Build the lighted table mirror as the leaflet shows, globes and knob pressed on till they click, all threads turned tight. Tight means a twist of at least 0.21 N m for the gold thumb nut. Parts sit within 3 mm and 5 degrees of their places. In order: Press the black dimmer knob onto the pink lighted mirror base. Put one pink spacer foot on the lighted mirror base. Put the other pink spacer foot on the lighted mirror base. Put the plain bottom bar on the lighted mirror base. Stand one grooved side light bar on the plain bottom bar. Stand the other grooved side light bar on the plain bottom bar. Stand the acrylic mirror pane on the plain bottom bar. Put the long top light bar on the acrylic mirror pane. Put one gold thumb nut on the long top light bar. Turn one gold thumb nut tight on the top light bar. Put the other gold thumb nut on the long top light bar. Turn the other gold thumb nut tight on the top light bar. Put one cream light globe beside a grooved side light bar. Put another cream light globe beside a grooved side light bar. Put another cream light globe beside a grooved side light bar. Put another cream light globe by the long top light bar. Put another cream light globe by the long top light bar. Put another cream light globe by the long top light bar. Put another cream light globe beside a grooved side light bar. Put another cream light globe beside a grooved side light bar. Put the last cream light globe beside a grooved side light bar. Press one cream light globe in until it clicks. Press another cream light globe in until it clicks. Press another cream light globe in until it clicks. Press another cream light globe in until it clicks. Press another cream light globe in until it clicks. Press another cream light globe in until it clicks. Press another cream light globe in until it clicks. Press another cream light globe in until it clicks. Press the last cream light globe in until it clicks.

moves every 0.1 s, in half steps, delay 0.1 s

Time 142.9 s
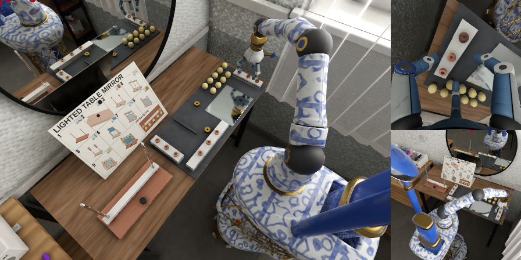C559 R570702459501600502440502420074t500455647i539522647m461523647e588607387

R499550502
R502536501
R501520498
hold
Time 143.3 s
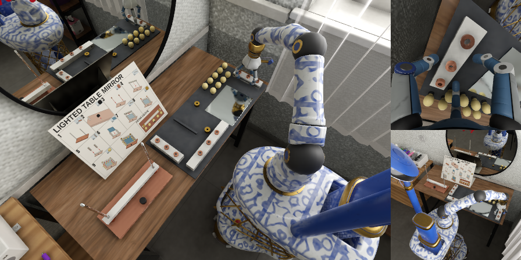C559 R570710459501600502440502420074t500455647i539522647m461523647e588610389

hold
Rt500503500i497498500m503498500
Rt500509500i492496500m507496500
Rt500512500i489494500m511494500
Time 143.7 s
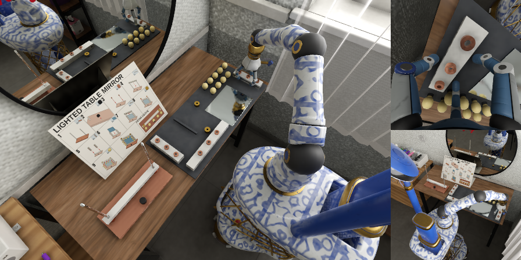C559 R570711459501600502440502420072t500456647i538522647m462522647e588611389

Rt500513500i489494500m511494500
Rt500501499i498499499m502499499
Rt500507498i492494497m507495497
Rt500513495i485489493m514490494
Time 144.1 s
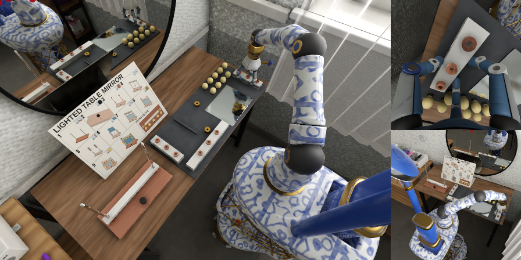C559 R570711459501600502440502420054t500464647i529518647m470518647e588611389

Rt500518494i480487491m519487492
Rt500518494i485489493m515488494
Rt500521493i488487494
Rt500520494i493488496m508488496
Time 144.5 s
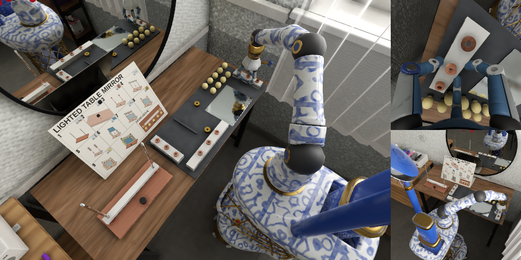C559 R570711459501600502440502420041t500465646i520516644m479516644e588611389

Rt500519494i493487496m507487496
hold
R500496500i494485496m507486496
R500486500
R500474500m506486495
